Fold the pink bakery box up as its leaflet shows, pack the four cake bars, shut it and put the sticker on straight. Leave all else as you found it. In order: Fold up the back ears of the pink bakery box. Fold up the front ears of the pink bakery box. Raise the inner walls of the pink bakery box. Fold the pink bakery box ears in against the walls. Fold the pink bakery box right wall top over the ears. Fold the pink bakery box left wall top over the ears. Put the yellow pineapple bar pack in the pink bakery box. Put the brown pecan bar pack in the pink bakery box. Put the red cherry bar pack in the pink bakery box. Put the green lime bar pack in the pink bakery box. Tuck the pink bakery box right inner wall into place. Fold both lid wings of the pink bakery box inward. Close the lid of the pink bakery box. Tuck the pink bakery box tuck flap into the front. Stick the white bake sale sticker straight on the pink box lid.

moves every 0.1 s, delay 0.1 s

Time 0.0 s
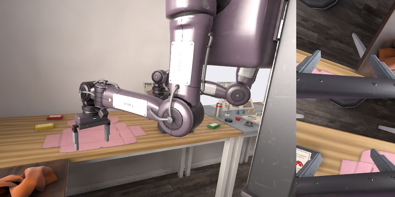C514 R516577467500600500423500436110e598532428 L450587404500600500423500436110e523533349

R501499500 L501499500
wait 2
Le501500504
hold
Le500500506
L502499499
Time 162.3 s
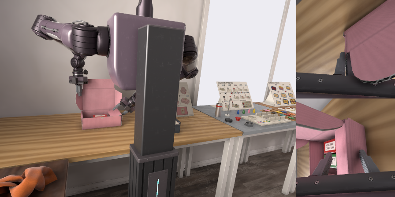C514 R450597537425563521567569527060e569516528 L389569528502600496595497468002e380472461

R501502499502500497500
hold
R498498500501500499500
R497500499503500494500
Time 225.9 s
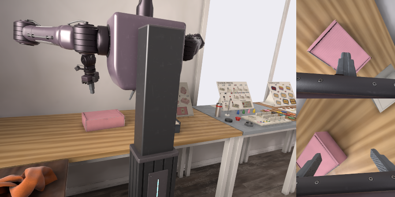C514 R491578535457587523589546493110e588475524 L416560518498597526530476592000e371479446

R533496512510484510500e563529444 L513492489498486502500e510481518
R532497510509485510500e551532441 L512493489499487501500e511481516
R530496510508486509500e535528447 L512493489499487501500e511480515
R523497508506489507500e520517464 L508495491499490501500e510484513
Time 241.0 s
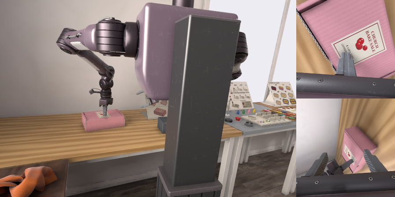C514 R488570526422547541537588469080e613511482 L435592514492598515504485599000e414485444

L487454500503500502540
L485451500503500501540e491477486
L486453501503500501540e494477488
L488461502502500502540e497484492
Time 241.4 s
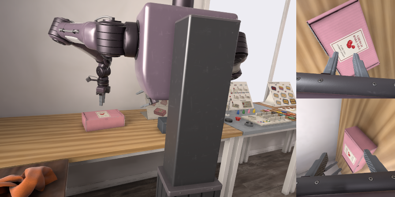C514 R488570526422547541537588470080e613510482 L428571514489597520504480598047e409475437

L492472501501500501540e498492495
L496485500501500501540e499495497
L499495500500500501535
L501499499500500500500
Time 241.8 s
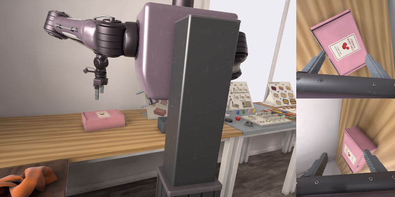C514 R488570526422547541537588470080e613510482 L426564515488597521504479598104e409472434

hold
hold
hold
R501499499
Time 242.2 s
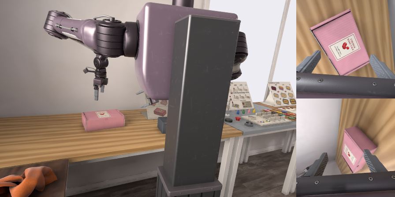C514 R488570526422547541537588470080e613510482 L426564515488597522504479598110e408473434

hold
hold
hold
hold
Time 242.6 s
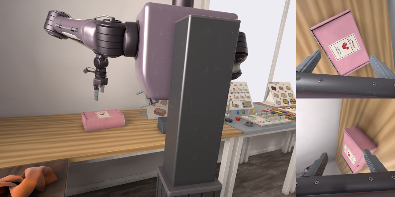C514 R488570526422547541537588470080e613510482 L426564515488597522504479598110e408473434

hold
hold
hold
hold
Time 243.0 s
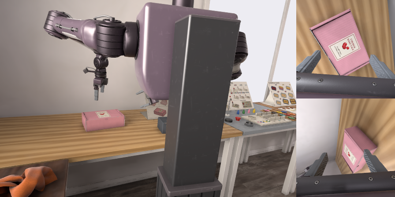C514 R488570526422547541537588470080e613510482 L426564515488597522504479598110e408473434

done
